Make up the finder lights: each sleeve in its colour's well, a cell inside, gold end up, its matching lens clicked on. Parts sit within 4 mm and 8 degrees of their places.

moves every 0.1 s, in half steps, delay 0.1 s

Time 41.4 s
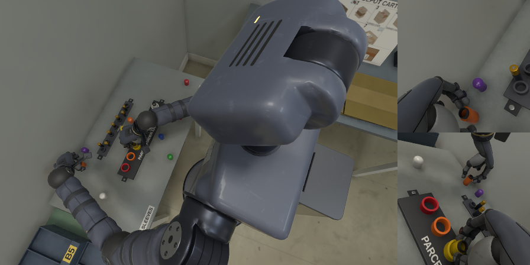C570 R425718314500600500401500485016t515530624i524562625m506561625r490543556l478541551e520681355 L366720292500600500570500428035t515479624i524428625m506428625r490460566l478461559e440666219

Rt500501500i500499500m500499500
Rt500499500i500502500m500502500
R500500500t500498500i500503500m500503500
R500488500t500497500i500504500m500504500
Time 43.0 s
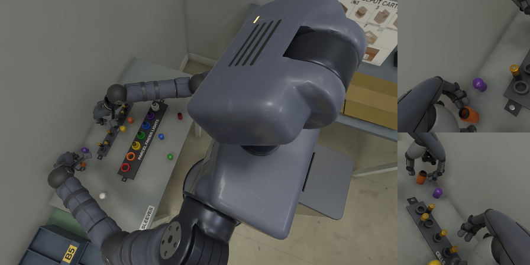C570 R398710338500600500400500493036t515522624i524572626m506572625r490541565l478539560e499669359 L366720292500600500570500428035t515479624i524428625m506428625r490460566l478461559e440666219

hold
R502500500
hold
hold
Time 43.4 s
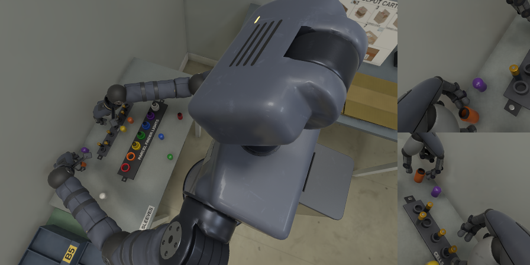C570 R397710339500600500400500493036t515522624i524572626m506572625r490540566l478539560e499669359 L366720292500600500570500428035t515479624i524428625m506428625r490460566l478461559e440666219

hold
R500506500t500505500i500494500m500495500
R500514498
R502520498i500495500m500495500
R502522500t500499500m501500500
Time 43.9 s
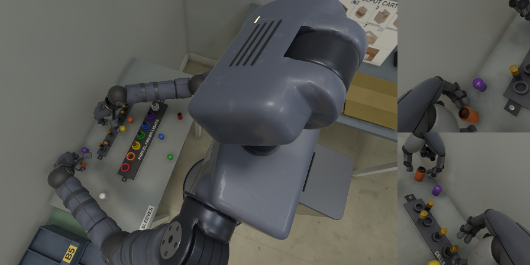C570 R397713338500600500400500493026t515526624i524566626m506567625r490540566l478539560e500670359 L366720292500600500570500428035t515479624i524428625m506428625r490460566l478461559e440666219

R502520500t501508499i499495499m500496499r500500499l500500499
R500512498t500502500i500499500m500499500r500500501l501500500
R500506500t501507499i499496499m500496499r500499500
R500502500t500498500i500502500m500500501r500500501
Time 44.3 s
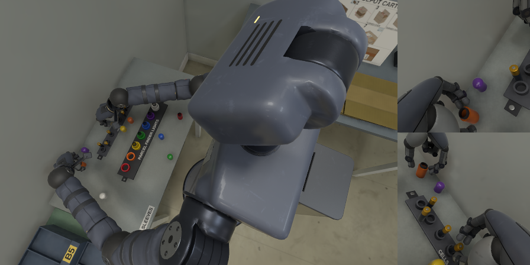C570 R398716338499600500400499493019t515530624i524563625m506565625r490540566l479539559e500670358 L366720292500600500570500428035t515479624i524428625m506428625r490460566l478461559e440666219

hold
Rt499497501
Rt500502501i500497500m500496500
R500500500t500504500i500496500m500494499
